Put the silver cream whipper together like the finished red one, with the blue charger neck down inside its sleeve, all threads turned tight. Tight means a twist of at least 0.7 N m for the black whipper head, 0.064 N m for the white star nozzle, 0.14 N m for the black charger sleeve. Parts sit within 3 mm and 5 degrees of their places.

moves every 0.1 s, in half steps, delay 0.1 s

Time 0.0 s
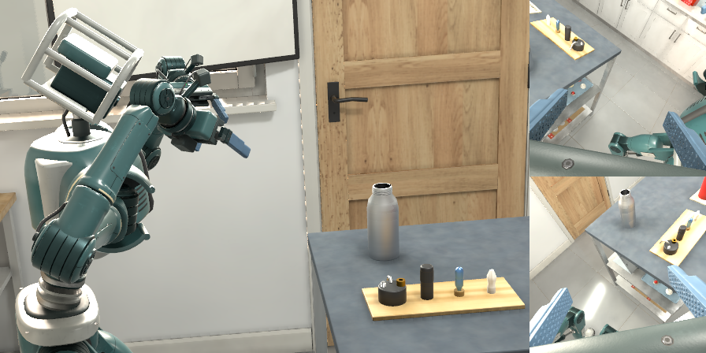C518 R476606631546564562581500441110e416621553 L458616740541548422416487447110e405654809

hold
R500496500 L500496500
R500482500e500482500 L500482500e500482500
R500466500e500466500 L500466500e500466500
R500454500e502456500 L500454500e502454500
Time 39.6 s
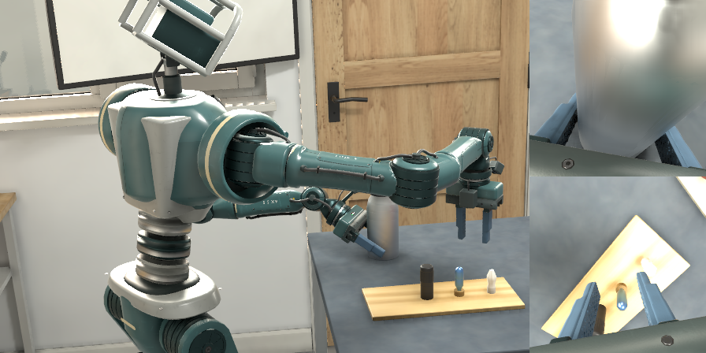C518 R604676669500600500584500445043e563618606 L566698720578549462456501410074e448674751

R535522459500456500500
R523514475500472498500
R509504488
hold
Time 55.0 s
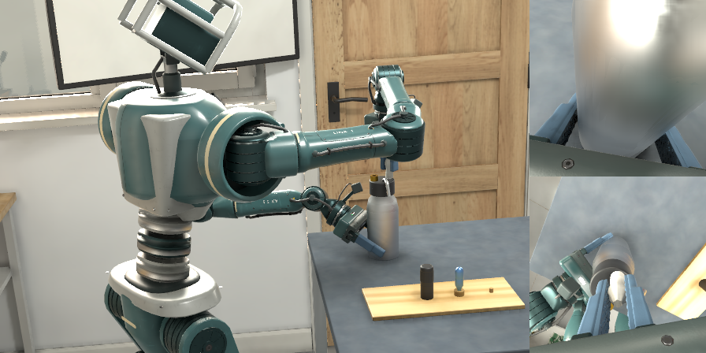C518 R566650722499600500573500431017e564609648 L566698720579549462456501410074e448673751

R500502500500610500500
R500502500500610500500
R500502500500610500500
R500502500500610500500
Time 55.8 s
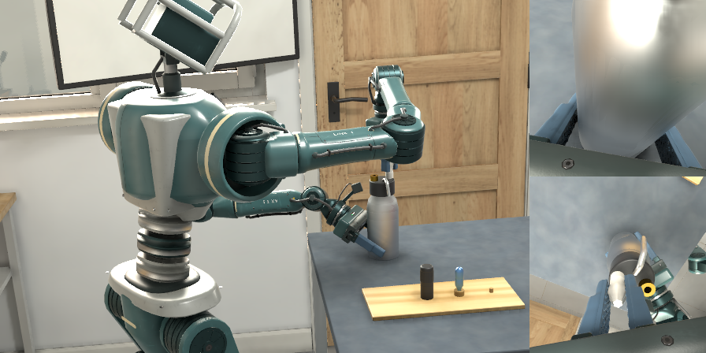C518 R566650721499600500425499433017e564610648 L566698720578549462456501410074e448673751

R500502502500524500500
hold
hold
R500500500500498500510
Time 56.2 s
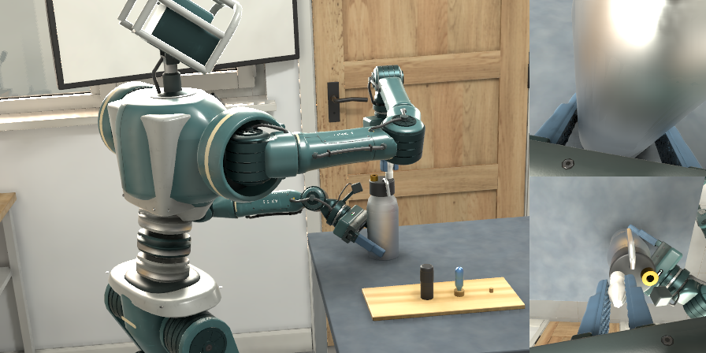C518 R566650721499600500405499468017e564610648 L566698720579549462456501410074e448673751

hold
hold
hold
R500500500500476498500
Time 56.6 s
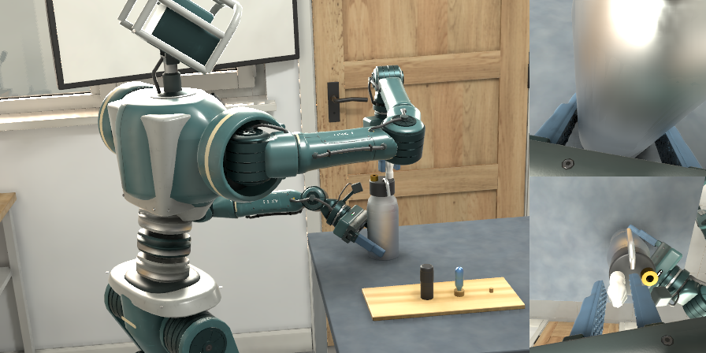C518 R566651721499600500405499468027e564610648 L566698720578549462456501410074e448673751

R500500500500432500500
R500500500500400500500
R500500500500390500500
R500500500500390500500
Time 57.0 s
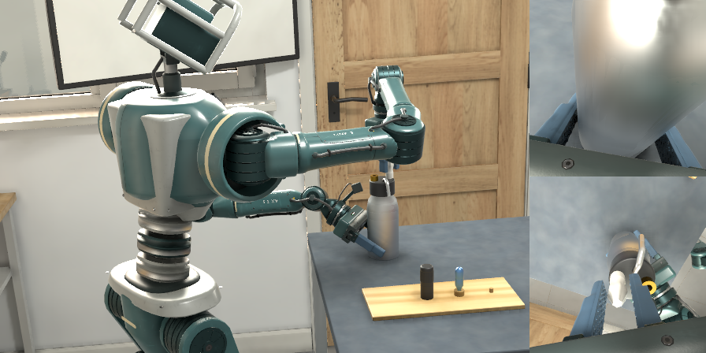C518 R566651722500600500428500431027e564610648 L566698720578549462456501410074e448673751

R500500500500390500500
R500500500500390500500
R500500500500388500500
R500500500500388500500
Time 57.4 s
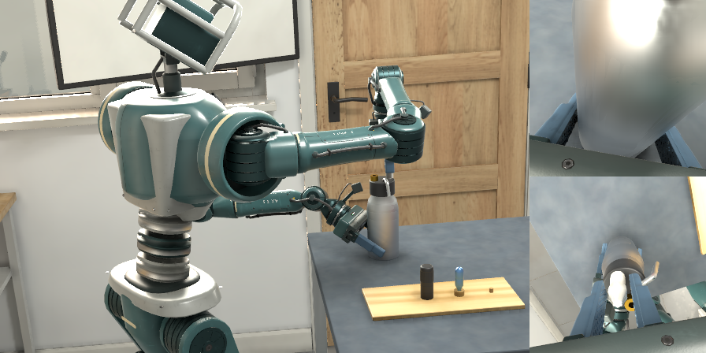C518 R566651721500600500503500400027e564609647 L566698720578549462456501410074e448673751

R500500500500390500500
R500500500500390500500
R500500500500390500500
R500500500500390500500
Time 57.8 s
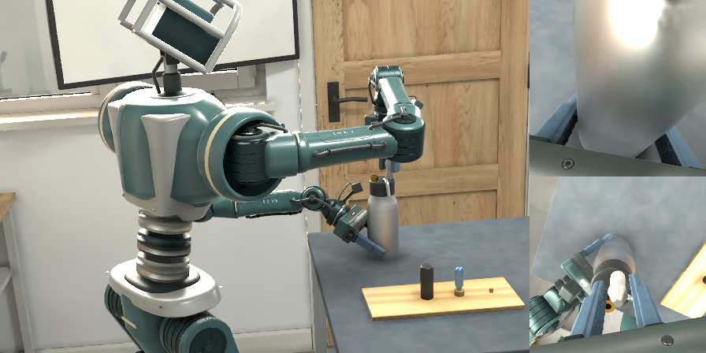C518 R566651721499600500576501435027e564609647 L566698720578549462456501410074e448673751

R500500500500390500500
R500500500500390500500
R500500500500390500500
R500500500500390500500
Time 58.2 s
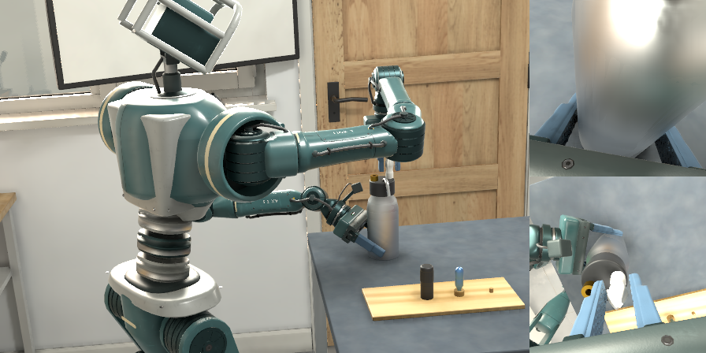C518 R566651721499600500599501512027e564609647 L566698720578549462456501410074e448673751

R500498500500390500500
R500498500500388500500
R500500500500388500500
R500500500500390500500
